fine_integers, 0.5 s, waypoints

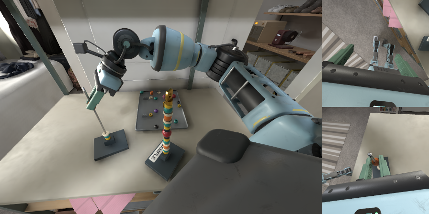R 539 -91 236, 18 66 -73, 96 -27 0, 19. L 318 181 287, 0 0 -100, 0 -100 0, 110. Base. Head -43 40. Camera 183 -58 462, 56 -52 -65, -68 -73 0
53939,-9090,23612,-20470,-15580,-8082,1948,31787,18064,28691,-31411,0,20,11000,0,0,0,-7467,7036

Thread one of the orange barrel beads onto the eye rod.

53813,-9107,13323,-20468,-15575,-8080,1364,31780,18062,28706,-31409,-1,17,11000,-6,-2,-1,-7442,7038
